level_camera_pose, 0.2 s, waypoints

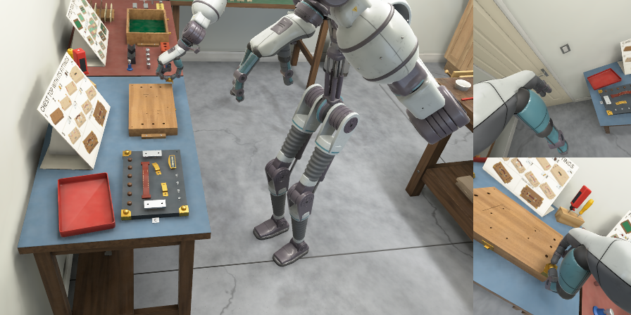R -220 1034 1783, 0 100 0, -97 0 -24, 3, tips 24 40 134, 27 72 136, 9 56 79. L 112 490 859, 0 100 0, 86 0 51, 119, tips 21 14 152, 30 -130 154, 6 -130 154. Base. Camera 1906, 6 64 77, 99 -10 0
R445759696500600500403500476003t500500500i500500500m500500500 L528623465500600500586500551119t500500500i500500500m500500500 B500500500

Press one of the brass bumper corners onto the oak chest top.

R445761696501600499402500479000t501506497i501495497m500499501
